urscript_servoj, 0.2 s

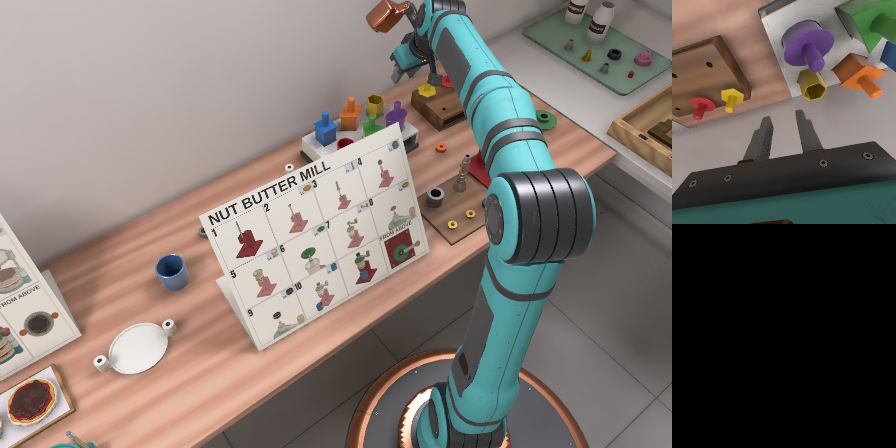R joints 40 2 99 13 55 -30, 628 -421 171, 43 -11 -90, 26 96 0, 33. Base. Camera -11 463 1006, 42 -43 -80, -72 -70 0
servoj([0.6989, 0.0338, 1.7264, 0.2323, 0.9685, -0.5230])
rq_move(179)
set_base([0.000, 0.000, 0.0000])

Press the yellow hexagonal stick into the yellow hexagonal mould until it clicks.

servoj([0.7911, 0.0914, 1.6982, 0.2803, 0.9645, -0.6498])
